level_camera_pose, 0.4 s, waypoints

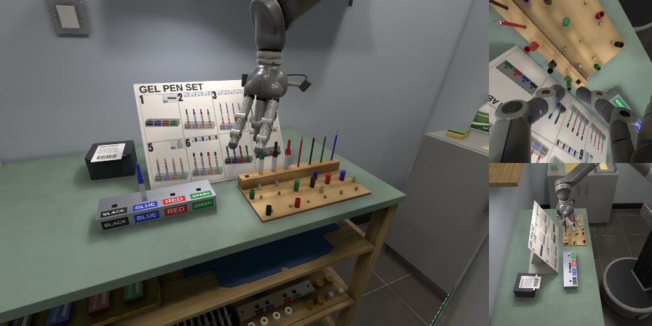R 55 235 609, -2 100 -6, -38 -6 -92, 15, tips 0 -20 176, 30 122 159, 0 18 178, -30 124 157. Camera 389, 1 46 89, 100 -3 0
R514559402498600494462494408015t500500500i500500500m500500500r500500500

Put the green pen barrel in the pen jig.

R514564402498600494462494408016i500503497m500499500r500501501
